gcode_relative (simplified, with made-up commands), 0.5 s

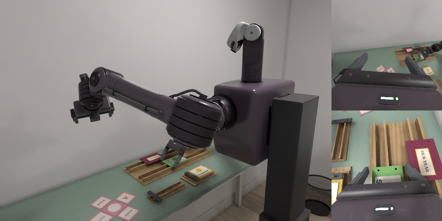R 529 19 34, 0 65 -76, 100 0 0, 106. L 400 471 420, 78 -29 -56, -30 -95 8, 110. Base. Camera -410 780 648, 76 -61 -25, -63 -77 -3

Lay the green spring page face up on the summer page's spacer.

T1 G91 G1 X0.3 Y0.0 Z1.0 A0.0 B0.0 C0.0 S85.0
